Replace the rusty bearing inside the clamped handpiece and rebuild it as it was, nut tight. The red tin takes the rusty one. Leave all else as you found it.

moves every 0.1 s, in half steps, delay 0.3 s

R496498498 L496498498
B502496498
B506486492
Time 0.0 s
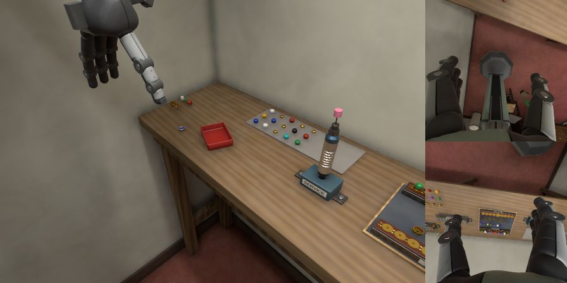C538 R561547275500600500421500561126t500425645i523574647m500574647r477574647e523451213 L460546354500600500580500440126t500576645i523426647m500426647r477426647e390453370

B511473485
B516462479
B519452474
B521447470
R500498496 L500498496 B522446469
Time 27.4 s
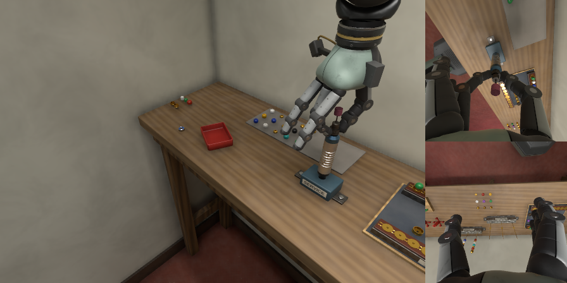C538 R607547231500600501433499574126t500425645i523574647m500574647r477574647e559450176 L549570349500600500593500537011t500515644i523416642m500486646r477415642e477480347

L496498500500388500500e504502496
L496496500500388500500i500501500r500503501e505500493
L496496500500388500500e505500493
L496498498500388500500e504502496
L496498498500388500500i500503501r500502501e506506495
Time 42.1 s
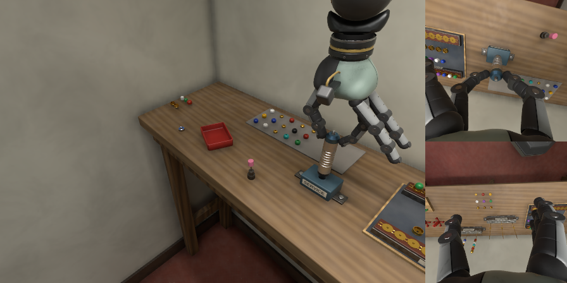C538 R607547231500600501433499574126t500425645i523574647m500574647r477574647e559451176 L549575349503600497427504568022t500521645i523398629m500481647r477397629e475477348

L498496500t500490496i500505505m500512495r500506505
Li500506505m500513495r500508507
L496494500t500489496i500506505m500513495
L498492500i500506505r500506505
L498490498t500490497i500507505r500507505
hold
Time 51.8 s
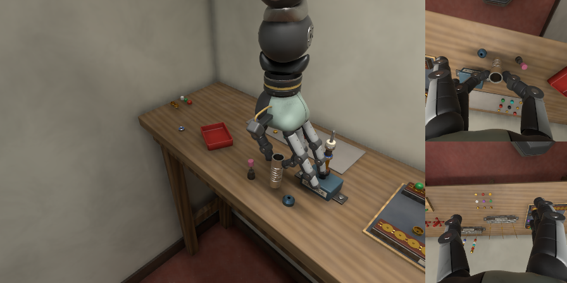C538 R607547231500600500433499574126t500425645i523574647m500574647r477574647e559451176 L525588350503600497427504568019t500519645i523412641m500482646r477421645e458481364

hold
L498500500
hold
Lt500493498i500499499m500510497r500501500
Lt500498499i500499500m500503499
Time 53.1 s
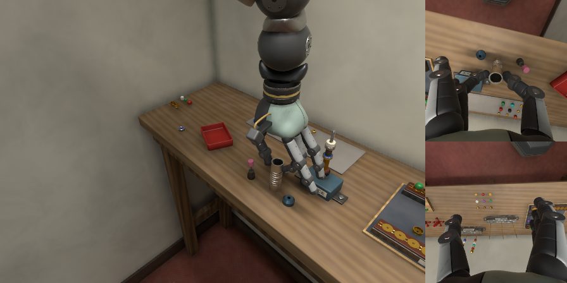C538 R607547231500600500433499574126t500425645i523574647m500574647r477574647e559451176 L525591350503600497427504568022t500521645i523413641m500480647r477421645e459483364

Li500490492r500487491
Li500491493r500489492
Lr500492494
Li500496497
Lr500498498
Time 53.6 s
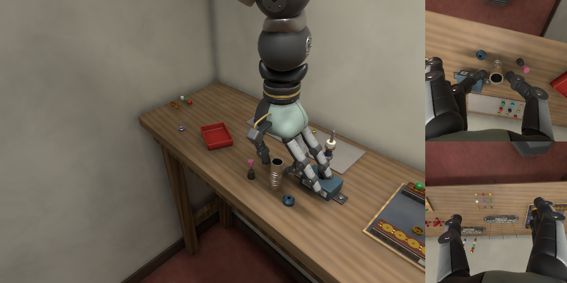C538 R607547231500600500433499574126t500425645i523574647m500574647r477574647e559451176 L525591350503600497427504568034t500527645i523404635m500475647r477406636e459483364

hold
L498496500r500498498
L498488500i500499499r500497497
L496478500
L496460500
L500442500
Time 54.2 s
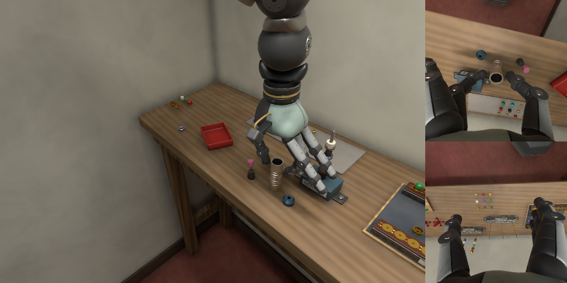C538 R607547231500600500433499574126t500425645i523574647m500574647r477574647e559451176 L525591350503600497427504568034t500527645i523398630m500475647r477400632e459483364

L518430500
L538424500498502498500e523462473
L554426498i500498498
L564428497
L566430497498500498500
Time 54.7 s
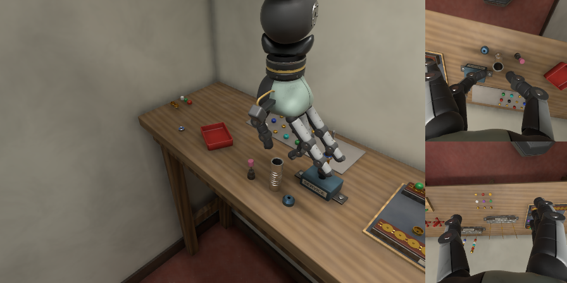C538 R606547231500600500433499574126t500425645i523574647m500574647r477574647e559451176 L527579350503600497427504568034t500527645i523399630m500475647r477400631e458476363

L562438497
L548476499500500498500
L532520498500500498500
L514548500
L502554502
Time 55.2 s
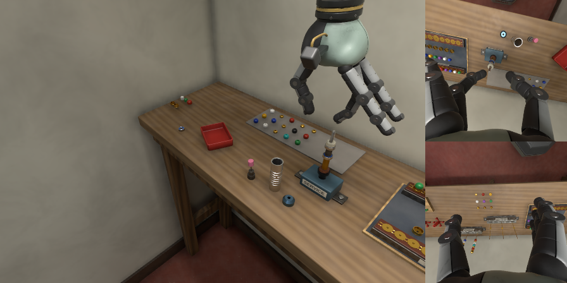C538 R607547231500600500433499574126t500425645i523574647m500574647r477574647e559451176 L545560349504600495427507568034t500527645i523399631m500475647r477400631e468468352

L496544500
L496528498
L496510498
L496502498
hold
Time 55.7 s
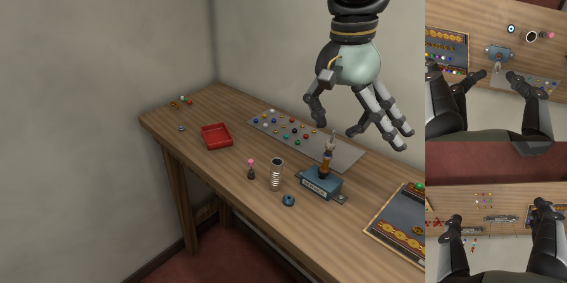C538 R607547231500600500433499574126t500425645i523574647m500574647r477574647e559451176 L550570349505600495427507568034t500527645i523399631m500475647r477400631e474476350

hold
L496508500t500498500i500498498m500502500r500497498
L496522500
L496546498t500495499i500500499m500507498r500499499e510524497
L496562498t500497500i500498498m500503500r500499499
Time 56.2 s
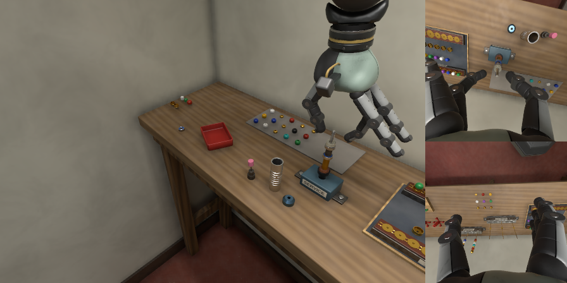C538 R607547231500600501433499574126t500425645i523574647m500574647r477574647e559451176 L550572349505600495427507568034t500527645i523399631m500475647r477400631e474477350

L496562498t500497499i500498498m500504499
L496552500t500499500m500499501
L496534498i500496496
L496520498i500496497m500500501
Lt500496500m500504500
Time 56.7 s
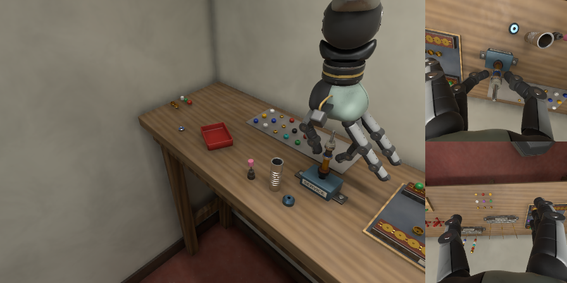C538 R607547231500600500433499574126t500425645i523574647m500574647r477574647e559451176 L549586349505600495427507568026t500523645i523401632m500480646r477398630e476484350

Lm500505500
L496498500t500496500m500505500
Lt500496500m500505500
Lt500496500m500505500
Lt500496500m500505500
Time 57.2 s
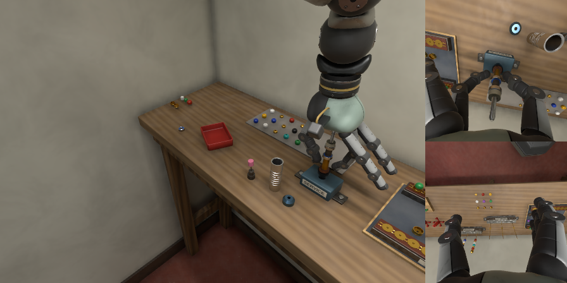C538 R607547231500600501433499574126t500425645i523574647m500574647r477574647e559451176 L549590349505600495427507568020t500520645i523398630m500482647r477398629e476487350

Lt500496500m500505500
Lt500496500m500505500
Lt500501500m500501499
Lt500498499i500501501m500506497r500501501
L496496498t500494498i500505504m500511495r500505504
L496494500t500492497i500506505m500513495r500506505
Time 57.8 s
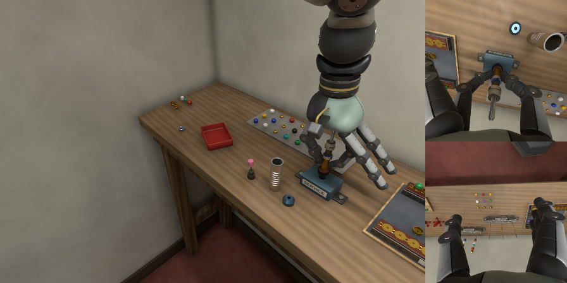C538 R607547231500600500433499574126t500425645i523574647m500574647r477574647e559451176 L549590349505600495427507568009t500515645i523397629m500488647r477398629e476487350

L496490500i500506505m500512495r500506505
L496490500t500492497i500506505m500512495r500506505
Li500506505r500506505
Li500507505r500507505
Li500506504r500506504
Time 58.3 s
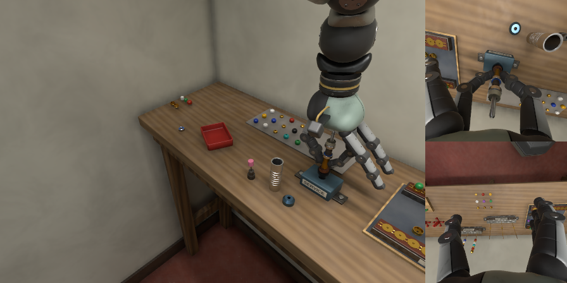C538 R607547231500600500433499574126t500425645i523574647m500574647r477574647e559451176 L549589349505600495427507568006t500515644i523403634m500490646r477403634e476487350

hold
L496496500i500504502r500504502
L496490500i500504502r500504502
L496482500i500504502r500504502
L496470500i500505502r500504502
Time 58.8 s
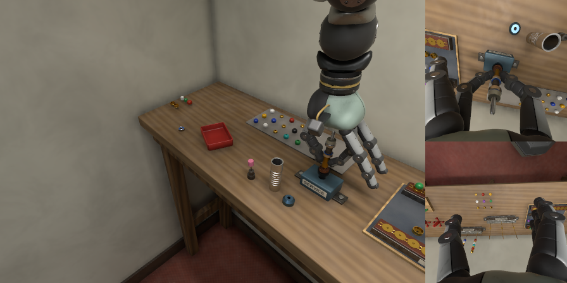C538 R607547231500600500433499574126t500425645i523574647m500574647r477574647e559450176 L549589349505600495427507568006t500514644i523411640m500490646r477412640e476486350

L496456500i500505502r500504502
L496444500i500505502r500504502
L496440500i500504502r500504502
L496444500500498500500
L496452500e501472490
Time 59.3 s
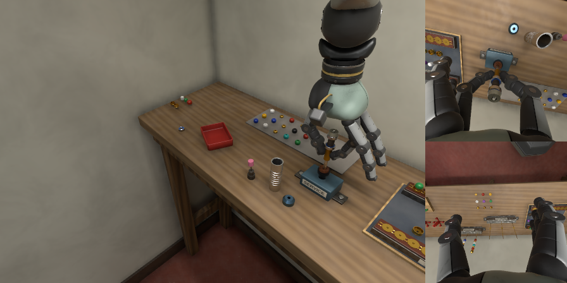C538 R607547231500600500433499574126t500425645i523574647m500574647r477574647e559450176 L549583349505600495427507568006t500514644i523418643m500490646r477417643e475483350

L496464500e503474488
L496470500e505484489
L496474498
L496474496
L492476483
